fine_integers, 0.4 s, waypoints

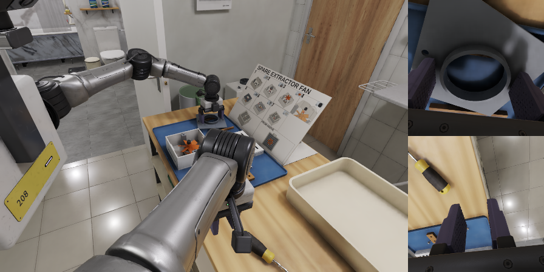R 520 -161 199, 0 1 -100, -97 -26 0, 29. L 586 526 35, 0 1 -100, 94 34 0, 94. Base. Camera 456 -429 598, 8 82 -57, 100 -10 1
51962,-16068,19860,-24896,19114,70,2938,58639,52633,3498,-18005,-25700,-76,9400,0,0,0

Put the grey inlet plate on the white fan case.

52024,-16064,19802,-24904,19119,39,2938,58635,52622,3397,-18161,-25703,-43,7000,-20,33,2
